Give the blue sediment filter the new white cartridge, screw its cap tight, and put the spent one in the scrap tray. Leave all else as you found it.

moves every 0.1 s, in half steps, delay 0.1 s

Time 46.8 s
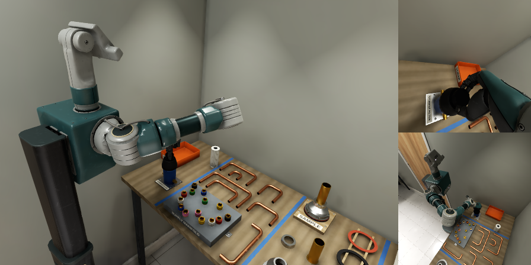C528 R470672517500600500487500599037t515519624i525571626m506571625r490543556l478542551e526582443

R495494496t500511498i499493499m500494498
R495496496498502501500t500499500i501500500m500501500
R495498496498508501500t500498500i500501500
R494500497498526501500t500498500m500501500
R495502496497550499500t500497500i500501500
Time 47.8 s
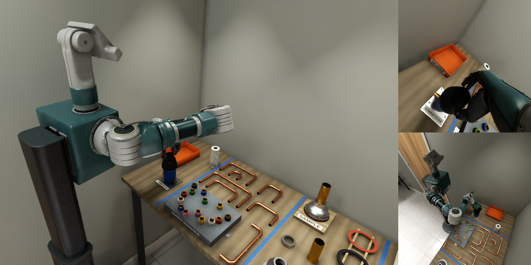C528 R470673517500600500570500571059t515510624i524585625m506584625r490541560l478540554e518594457

R496500500501616497500t500501500i500498500m500499500r500500504l500500503
R497500499501616497500i500498500r500500503l500500502e441528560
R497500499499616498500e437488560
R498498501499616498500r500500502e436462558
R496498502500616496500r500500502l501500501
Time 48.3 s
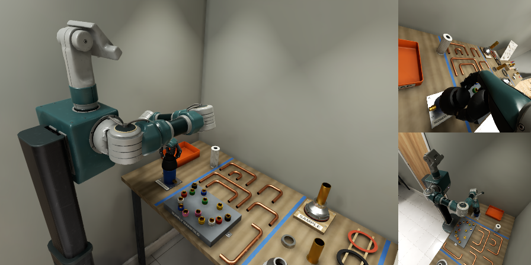C528 R470673516499600500597501477057t515511624i524583625m506583625r490541565l478540558e503597472

R496498502501614497500e460484531
R498496501500614500500
R497496504502614499500l500499501e489506506
R496502497500610500500
R497498499500590500500
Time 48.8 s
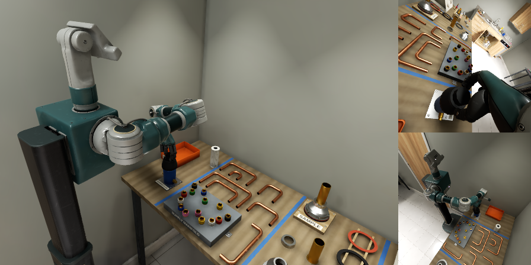C528 R470673517500600500533500406057t515511624i524583625m506583625r490541566l479539560e498598476

R499500498500566500500
R498498501502536499500
hold
hold
hold
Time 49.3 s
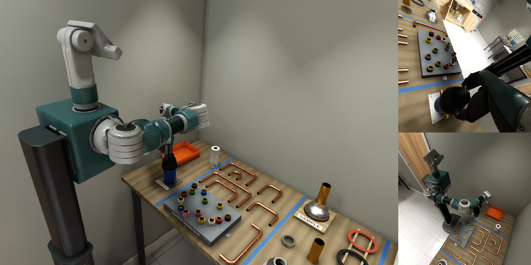C528 R470673517500600500502500400057t515511624i524583625m506583625r490541566l478539560e501600474

Rt500505500i500495500m500495500
hold
Ri500495500m500495500
Rt500504500i500495500m500495500
R496498497500498500500t500504500i500495500m500495500
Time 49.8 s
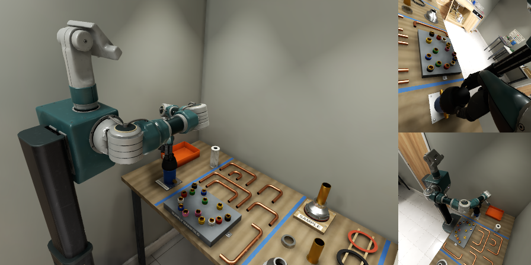C528 R470673517500600500503500400046t515516624i524577625m506577625r490541566l478539560e501600474

R497498499500494500500t500504500i500501500m500495500
R497500499500476500500t500504500i500501500m500501500
R498500501500454500500t500504500
R497498499500424500500t500504500
R498498496500400500500t500506499i500496500m500495499r500500499
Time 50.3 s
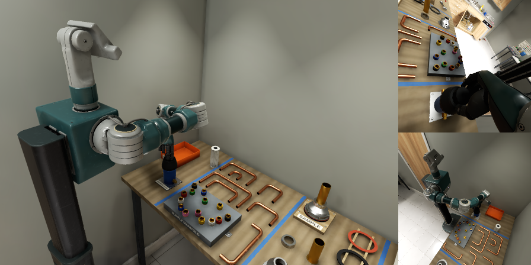C528 R470673517499600500534501406042t516521625i524578626m506577626r490541566l478539560e499598476

R500498496499388498500t501519495i499488498m500487496r500500497l501501498
R500500496499386498500t502532489i498482496m500481494
R500500496500386500500t501533489i498485497r500500497l501500497
R501498497498386501500t501533488r500500497l500500497
R503500496498388501500t501535487i499485496m500482494r500500497
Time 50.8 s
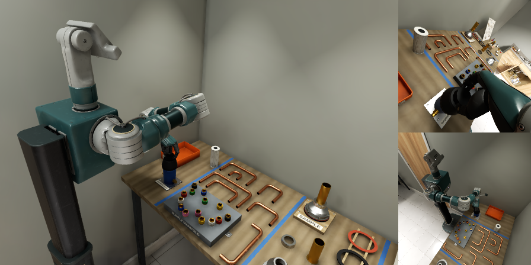C528 R470673517500600501598501478037t516522624i523574625m506575625r490541563l479539557e501589474

R501500497498388501500r500500497l500500498e542476464
R500502496498386501500r500500497l501501498e561504446
R501502497500386500500
R501502497501388502500i498485497r500501497l500501498
R501502497499388503500
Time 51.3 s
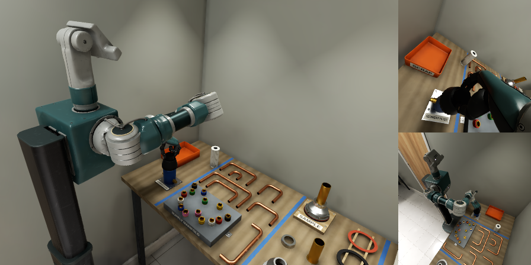C528 R470673517500600500570500571037t516523624i524574625m506575625r490541559l479541553e514583461

R499500498499386503500e560480414
R500500500500390504500t502534488r499501498l500501498e556498415
R498498501502410504500e546510427
R498496501502434504500e529512450
R496492502501464502500e518512470
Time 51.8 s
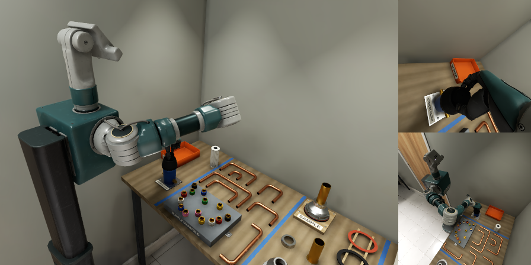C528 R470672516501600500492500600037t516523624i524574625m506575625r490542556l478542551e526582444

R496490502e511508483
Rt502531489i498486497m500483494r500501500e505506493
Rt501523493i498490498m500486496
R498498501
Rt501524493
R497496499500500500500t501523493m500487496
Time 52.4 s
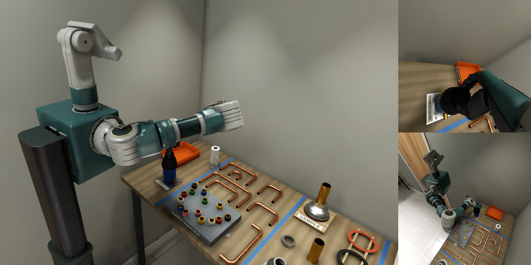C528 R470671517500600500487500599038t516522624i524575625m506575625r490543556l478542551e527583442

R497490499t501522494i499491498
R497482499t501521495m500488497
R496466500500502500500t501520495i499492499
R491452500t501521495
R480448502500502500500t501524493i499491498m500487496
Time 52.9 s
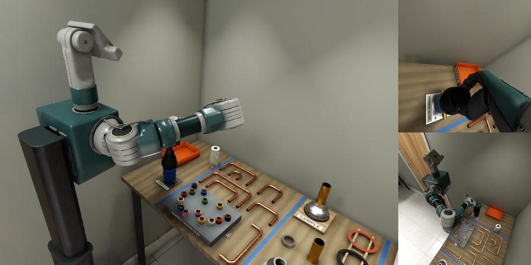C528 R470666517500600500488500599038t516522624i524575625m506575625r490543556l478542551e526579441

R462458502500504500500t501526492i499489498m500485496
R438476504t502527491i498488497m500485495
R417492507499504498500t502527492i498489498
R404506507499504498500
R397516508499504498500e450520580
